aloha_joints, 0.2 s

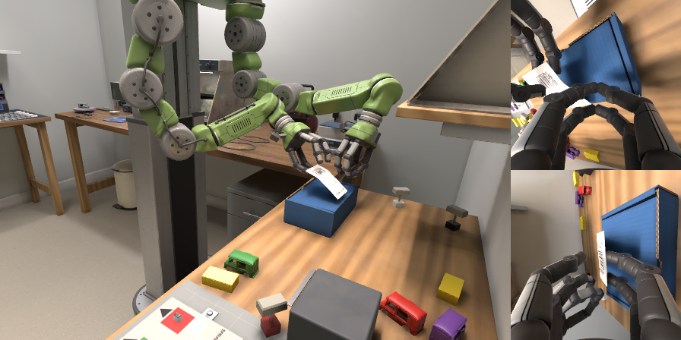R joints -56 -18 36 95 88 109 22, 468 6 931, 81 -28 -51, -51 7 -86, 24, tips 19 -20 146, 18 20 146, -18 20 147, -18 -20 146. L joints -5 10 57 39 143 151 13, 531 64 904, -20 -38 -91, 42 80 -42, 0, tips 18 7 143, 18 -3 143, -18 -5 143, -18 5 143. Torso joints 697. Base. Camera 731 -765 1199, -49 80 -34, 85 53 3
[-0.080, 0.169, 0.998, 0.680, 2.488, 2.636, 0.225, 0.00, 0.018, 0.007, 0.143, 0.018, -0.003, 0.143, -0.018, -0.005, 0.143, -0.018, 0.005, 0.143, -0.986, -0.321, 0.632, 1.657, 1.539, 1.906, 0.390, 0.19, 0.019, -0.020, 0.146, 0.018, 0.020, 0.146, -0.018, 0.020, 0.147, -0.018, -0.020, 0.146, 0.697, 0.000, 0.000, 0.000]

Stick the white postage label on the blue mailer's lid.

[-0.080, 0.170, 0.997, 0.682, 2.488, 2.637, 0.225, 0.00, 0.018, 0.009, 0.144, 0.018, -0.004, 0.145, -0.018, -0.005, 0.144, -0.018, 0.005, 0.144, -0.986, -0.321, 0.633, 1.657, 1.539, 1.907, 0.388, 0.19, 0.019, -0.020, 0.146, 0.018, 0.020, 0.146, -0.018, 0.019, 0.147, -0.018, -0.019, 0.147, 0.697, 0.000, 0.000, 0.000]
